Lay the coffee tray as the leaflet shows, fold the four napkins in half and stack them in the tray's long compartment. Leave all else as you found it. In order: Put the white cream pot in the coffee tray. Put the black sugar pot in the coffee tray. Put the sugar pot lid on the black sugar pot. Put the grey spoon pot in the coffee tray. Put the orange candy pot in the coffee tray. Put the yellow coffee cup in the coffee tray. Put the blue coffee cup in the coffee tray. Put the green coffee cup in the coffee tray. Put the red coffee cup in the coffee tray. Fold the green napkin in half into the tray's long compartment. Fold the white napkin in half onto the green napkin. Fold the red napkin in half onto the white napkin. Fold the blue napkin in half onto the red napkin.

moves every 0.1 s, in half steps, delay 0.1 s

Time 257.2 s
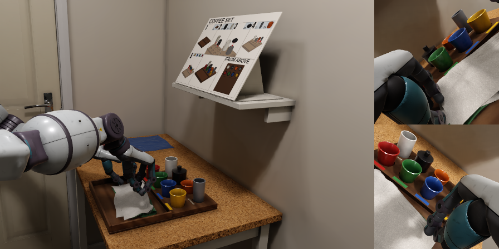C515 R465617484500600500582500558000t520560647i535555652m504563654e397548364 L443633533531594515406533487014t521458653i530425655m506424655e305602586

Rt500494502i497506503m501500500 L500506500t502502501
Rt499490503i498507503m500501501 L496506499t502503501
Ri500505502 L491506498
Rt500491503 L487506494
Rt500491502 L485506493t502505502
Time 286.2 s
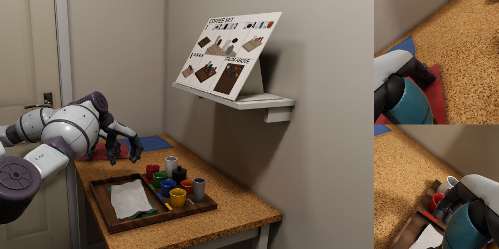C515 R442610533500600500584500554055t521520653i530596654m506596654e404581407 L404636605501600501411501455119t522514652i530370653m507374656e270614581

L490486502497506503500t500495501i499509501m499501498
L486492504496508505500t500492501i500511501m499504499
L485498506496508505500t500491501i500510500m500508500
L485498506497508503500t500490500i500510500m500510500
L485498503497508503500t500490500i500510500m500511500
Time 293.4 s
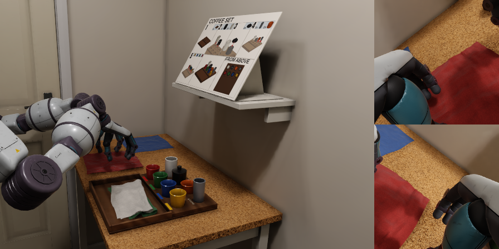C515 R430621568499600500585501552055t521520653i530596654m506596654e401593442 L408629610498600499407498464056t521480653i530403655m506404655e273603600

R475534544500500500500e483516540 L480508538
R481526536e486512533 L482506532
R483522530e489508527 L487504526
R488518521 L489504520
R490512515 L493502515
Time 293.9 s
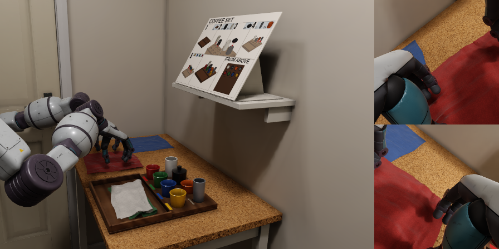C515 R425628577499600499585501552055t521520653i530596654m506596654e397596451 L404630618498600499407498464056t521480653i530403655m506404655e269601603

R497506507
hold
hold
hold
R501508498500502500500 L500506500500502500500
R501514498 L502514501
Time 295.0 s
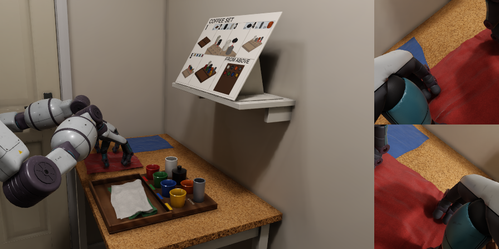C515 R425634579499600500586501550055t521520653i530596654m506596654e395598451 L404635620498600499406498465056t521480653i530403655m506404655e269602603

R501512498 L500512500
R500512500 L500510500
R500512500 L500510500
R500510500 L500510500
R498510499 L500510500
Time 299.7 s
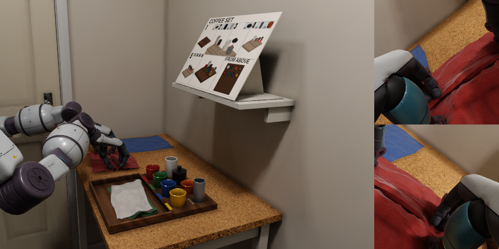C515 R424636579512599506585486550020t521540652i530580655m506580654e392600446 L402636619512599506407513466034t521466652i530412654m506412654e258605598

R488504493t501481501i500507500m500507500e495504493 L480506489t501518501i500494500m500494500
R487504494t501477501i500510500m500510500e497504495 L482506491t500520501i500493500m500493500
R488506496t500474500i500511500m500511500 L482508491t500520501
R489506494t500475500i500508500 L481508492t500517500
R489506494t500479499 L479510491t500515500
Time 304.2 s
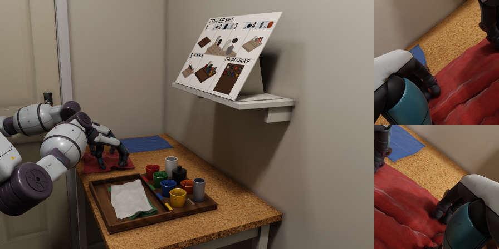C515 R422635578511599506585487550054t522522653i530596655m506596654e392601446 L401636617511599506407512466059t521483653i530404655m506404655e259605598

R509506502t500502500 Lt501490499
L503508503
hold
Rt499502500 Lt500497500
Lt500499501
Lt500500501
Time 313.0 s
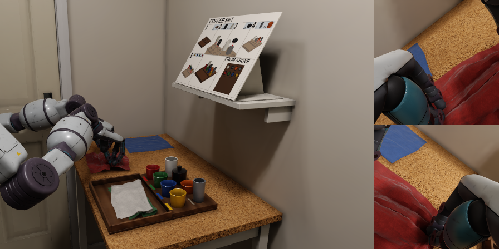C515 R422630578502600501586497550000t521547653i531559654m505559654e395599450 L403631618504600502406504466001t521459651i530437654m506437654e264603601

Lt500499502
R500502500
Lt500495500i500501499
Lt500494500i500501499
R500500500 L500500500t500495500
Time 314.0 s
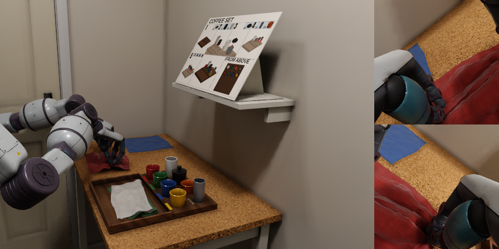C515 R422629578502600501586497550000t521547653i531559654m505559654e395598450 L402631618504600502406504466000t521451653i530435655m506436654e264603602

R501492498 L497494497t500511500i500488500m500487500
R500490500 L498494496t500512500i500489500m500488500
R500490500e508494499 L498492499t500512500i500490499m500489500
R500490500 L498492499t500511500i500489500m500489500
R501490498 L498494499t500511500i500489500m500489500
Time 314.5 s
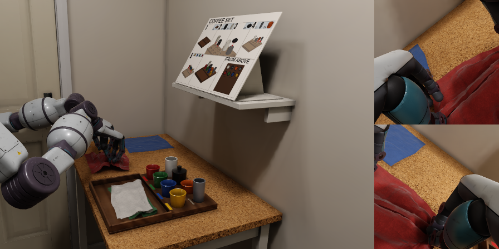C515 R422627577502600501586497550000t521547653i531559654m505559654e396597450 L402629617504600502406504466029t521466653i530418654m506417654e264603602

R501492498 L498494499t500509500i500491500m500491500
R501490498 L498494499
R500492500 L498494499
R500490500 L497494497
R501492498 L498494499
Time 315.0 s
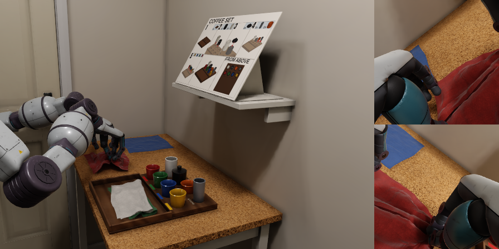C515 R422624577502600501586497550000t521547653i531559654m505559654e397597450 L402627617504600502406504466049t521476653i530407654m506407654e264602602

R501492498 L498494499
hold
hold
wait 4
L500498500
R500498500
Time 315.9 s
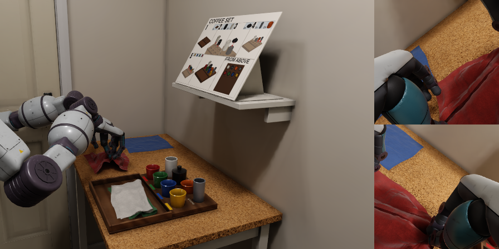C515 R423623577502600501586497550000t521547653i531559654m505559654e397597450 L401626616504600502406504466050t521477653i530407654m506407654e264602602

hold
hold
hold
L503506497499500502500t501501500i500499500m500499500
L505512497497500503500t501503500i500498500m500498500
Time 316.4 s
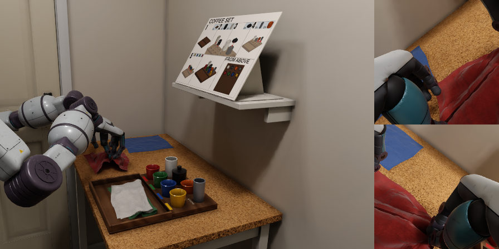C515 R423623577502600501586497550000t521547653i531559654m505559654e397597450 L401626616504600502406504466050t521477653i530407654m506407654e264602602

L508518493498500506500
L508520493498500506500
L508522491498500506500
L505522491
L502520494497500503500
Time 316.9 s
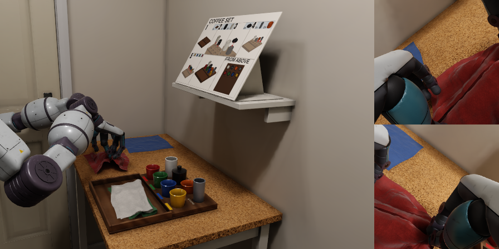C515 R423623577502600501586497550000t521547653i531559654m505559654e397597450 L403631614499600500406499466054t522479653i530405654m506405654e267603601

L501520498
L500518500
L500518500
L500518500
L500518500
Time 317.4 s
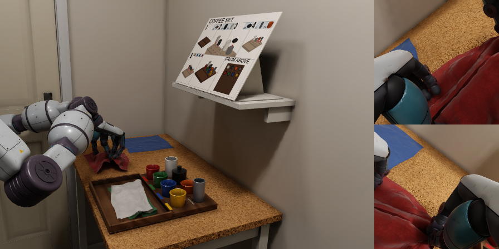C515 R423623577502600501586497550000t521547653i531559654m505559654e397597450 L403635614498600499406498466054t522479653i530405654m506405654e267604600

L500516500
L500514500
hold
hold
R502502501 Li499499501m500499501
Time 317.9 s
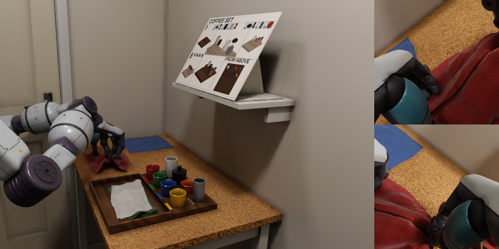C515 R422623577502600501586497550000t521547653i531559654m505559654e397597450 L403637614499600499406499466054t522479653i530405654m506405654e267604599

hold
hold
hold
Lt500499500i500501500
L500510503t500496500i500504500m500503500
L503510503t500495500i500506500m500505500
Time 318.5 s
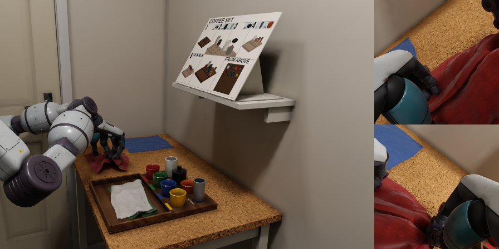C515 R423623577502600501586497550000t521547653i531559654m505559654e397597450 L403637614500600499406499466053t522479653i530406655m506406654e266604599

L503510503t500495500
L503510503t500495500i500506500m500505500
L502510504t500496500i500506500m500505500
L503510503t500495500i500506500m500505500
L503512503t500495500i500507500m500505500
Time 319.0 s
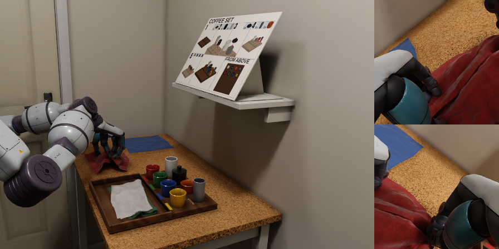C515 R423623577502600501586497550000t521547653i531559654m505559654e397597450 L404637615500600499406499466041t522474653i530411655m506413654e268604599

L503512503t500495500i500507499m500505500
L502512504t500495499i500508499m500505500
Lt500494499i499508499m500505500
L502512504t500499499m500505500
L500512503m500505500
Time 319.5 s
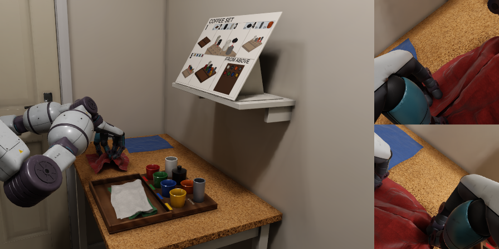C515 R423623577502600501586497550000t521547653i531559654m505559654e397597450 L406637615500600499406499466030t522468653i530416655m506420654e269604600

L500512503i500507499m500505500
L500512503i500506500m500505500
L500512503i500506500m500505500
L500512503i499507500m500505500
Li499508499m500505500
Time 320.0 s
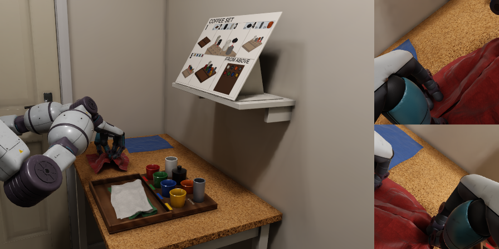C515 R423623577502600501586497550000t521547653i531559654m505559654e397597450 L407637616500600499406500466026t522471653i530421656m506429655e270604600

Li499508499m500505500
L496514502i500509499m500505500
Li500509499m500505500
Li500510499m500505500
Li499512498m500505500
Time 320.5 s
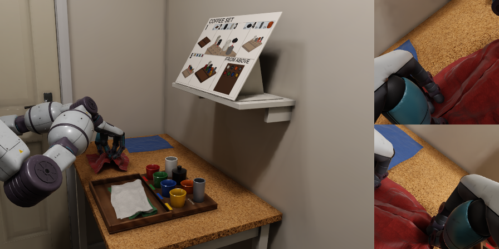C515 R423623577502600501586497550000t521547653i531559654m505559654e397597450 L407637616500600499406500466020t522471653i531425657m506436655e270604600

Li499513498
Li499514497
Lt500492500i499513496m500502499
Lt501480497i499520493m501506497
Lt502471492i499525490m501509495
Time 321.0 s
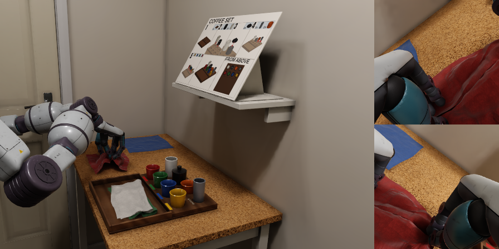C515 R423623577502600501586497550000t521547653i531559654m505559654e397597450 L407637616500600499406500465011t522467653i530433656m506440654e270604600

Lt503473491i499523490
Li498517492
Lt502476492
Li499518492
Lt503475492
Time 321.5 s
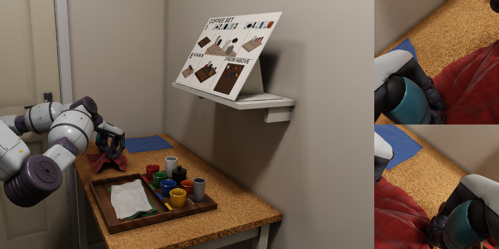C515 R423623577502600501586497550000t521547653i531559654m505559654e397597450 L407637616499600499406498466000t521459652i529441654m506442653e270604600

hold
Lt503474491
hold
L499508502
L497506500
L497504500
hold
L497502500
L497500500
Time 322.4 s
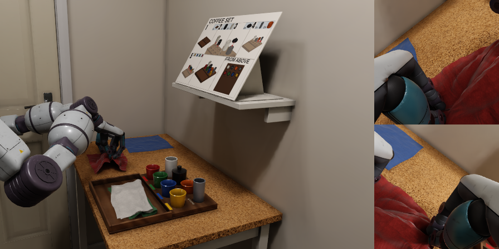C515 R423623577502600501586497550000t521547653i531559654m505559654e397597450 L407637616499600499406498466000t521459652i529441654m506442653e270604600

L497498500
L498496499
L498494499
L498494499
L498494499
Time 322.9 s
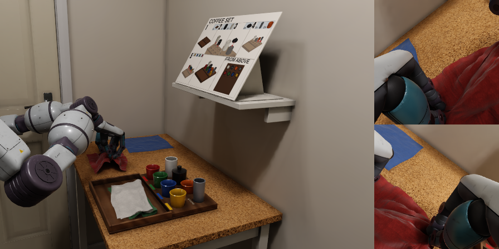C515 R423623577502600501586497550000t521547653i531559654m505559654e397597450 L406636616498600499406498466000t521459652i529441654m506442653e270604600

L498492499
L498490499
L497488500
L498488499
L497486497
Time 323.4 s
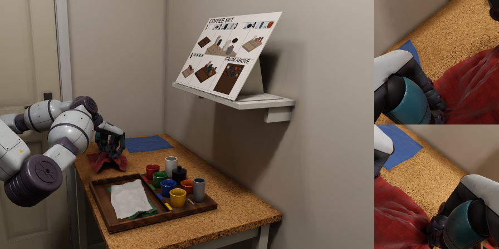C515 R423623577502600501586497550000t521547653i531559654m505559654e397597450 L406633615498600499406498466000t521459652i529441654m506442653e270603601

L497486497
L497486500
L499488502
L500488500
L498492499
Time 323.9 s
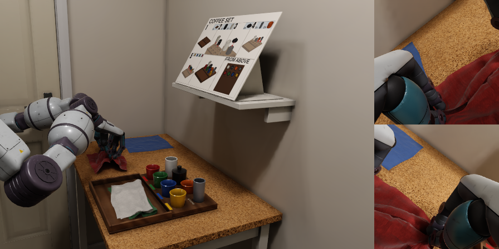C515 R423623577502600501586497550000t521547653i531559654m505559654e397597450 L405630615498600499406498466000t521459652i529441654m506442653e270602602

L498492499
hold
L500498500
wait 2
R500498500 L498494499
R500496500499500502500 L497486500
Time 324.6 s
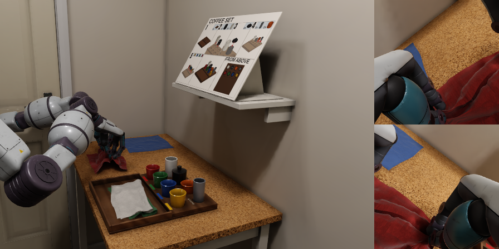C515 R423623577502600501586497550000t521547653i531559654m505559654e397597450 L405629615498600499406498466000t521459652i529441654m506442653e270602602

R499492502499498502500 L494478501501498498500
R500492503499498502500 L494476501
R499492502500498503500 L493476499501498498500
R499490502 L494472501
R500486500499498502500 L493474499
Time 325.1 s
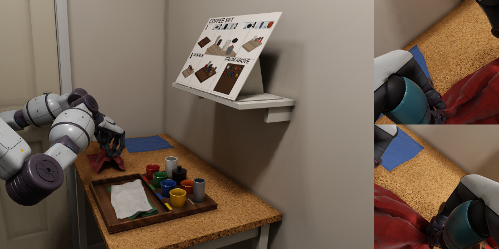C515 R423621577501600501586499551000t521547653i531559654m505559654e398596451 L404623615500600500407500465000t521459652i529441654m506442653e270601603

R500482500 L494474501500498500500
R500478500 L496474499
R497476500 L497472500
R498472499 L497472500
R498472499499498502500 L497472500
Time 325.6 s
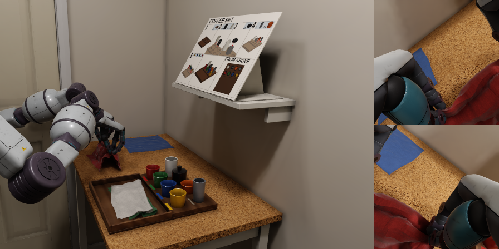C515 R422616577500600500585499552000t521547653i531559654m505559654e399595452 L403616615500600500407500464000t521459652i529441654m506442653e271600605

R498474499e513488503 L497472497
R498474499 L498472499
R500472497 L498474499500498500500
R498472499 L496474499
R498472499 L497472497
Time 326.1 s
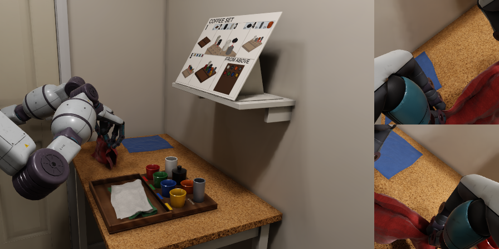C515 R422610577500600500585500553000t521547653i531559654m505559654e401593453 L402610615500600500407500463000t521459652i529441654m506442653e272599606

R498472499 L497472500
R498474499 L497474500
R498474499500498500500 L497474500
R498478499 L498478499
R500482500 L498482499
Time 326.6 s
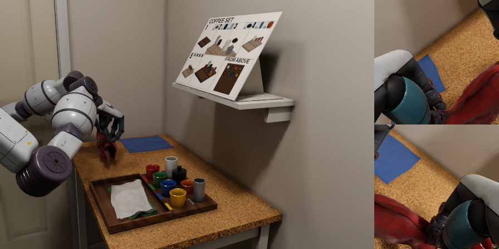C515 R422602576500600500585500553000t521547653i531559654m505559654e403591455 L401603615500600500407500463000t521459652i529441654m506442653e274597608

R500490500
L500496500
hold
hold
hold
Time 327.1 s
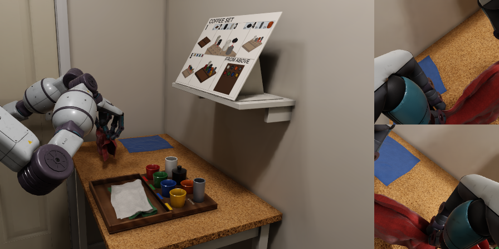C515 R421600576500600500585500553000t521547653i531559654m505559654e404590456 L401601615500600500407500463000t521459652i529441654m506442653e274597608

hold
hold
hold
hold
hold
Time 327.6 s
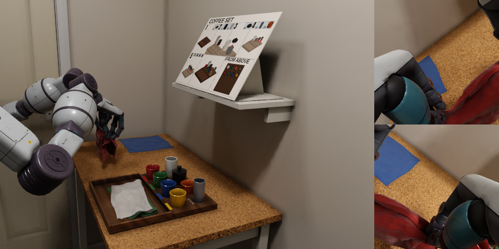C515 R422600576500600500585500553000t521547653i531559654m505559654e404590456 L401601615500600500407500463000t521459652i529441654m506442653e274597608

hold
hold
hold
hold
hold
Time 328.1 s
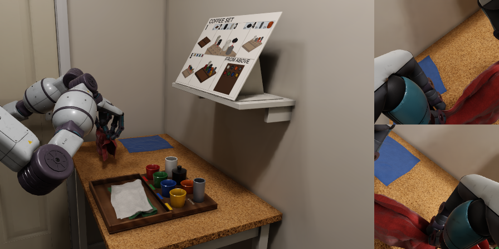C515 R422600576500600500585500553000t521547653i531559654m505559654e404590456 L401601615500600500407500463000t521459652i529441654m506442653e274597608

hold
hold
hold
hold
hold
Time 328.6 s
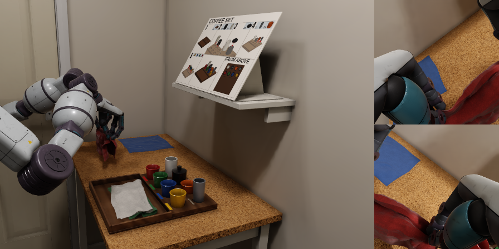C515 R422600576500600500585500553000t521547653i531559654m505559654e404590456 L401601615500600500407500463000t521459652i529441654m506442653e274597608

L500498500
R501496496 L501496496
R503492490 L500492490
R504488483 L503488484
R504484480 L504484480
R504480475e512490479 L506482474
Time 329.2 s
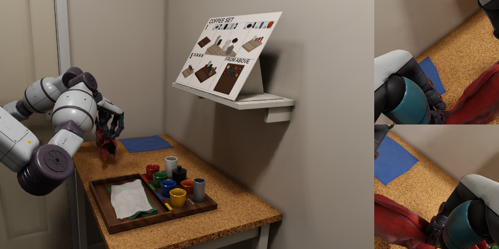C515 R422599574500600500585500553000t521547653i531559654m505559654e404590454 L401599613500600500407500463000t521459652i529441654m506442653e275597608

R508478471 L507480469
R508478465 L508478465
R509478461 L510478462
R510482456 L511480458
R512484453 L512484453
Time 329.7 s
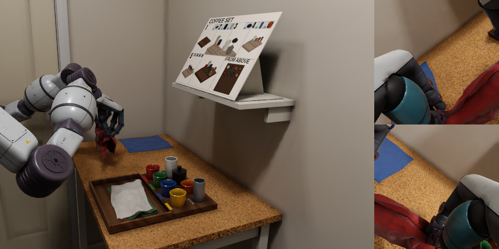C515 R424593566500600500585500553000t521547653i531559654m505559654e406588448 L403594605500600500407500463000t521459652i529441654m506442653e280597607

R511492448 L513490449e526502490
R515494443500502500500 L515496443
R516498439 L516498439
R516500436 L519500435500502500500
R517500434e501486429 L519500435
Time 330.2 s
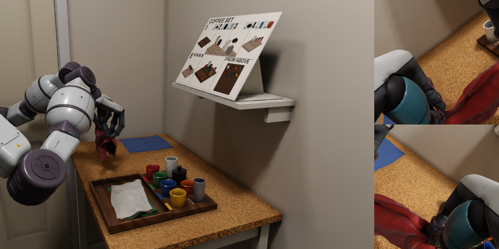C515 R427592551500600500585500553000t521547653i531559654m505559654e407587432 L407592589500600500407500463000t521459652i529441654m506442653e289599602

R517500434500502500500e501484429 L519500435
R517500434e498484429 L519500435
R516502436499502502500e494486431 L520500437500502500500
R517500434e493482430 L519500435
R517500434e491478428 L519500435
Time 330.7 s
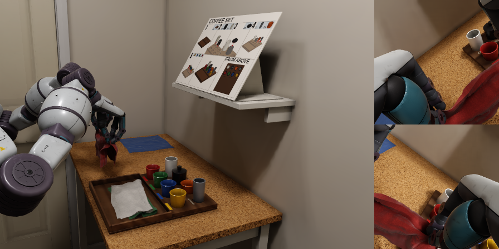C515 R432592534500600500586500552000t521547653i531559654m505559654e406583414 L412592573500600500407500464000t521459652i529441654m506442653e297601595

R517500434500502500500e489478427 L519502435499502502500
R517500434e489474427 L519500435
R517502434 L519502435500502500500
R517500434500502500500 L519500435e531502471
R517500434 L519498435e532486498
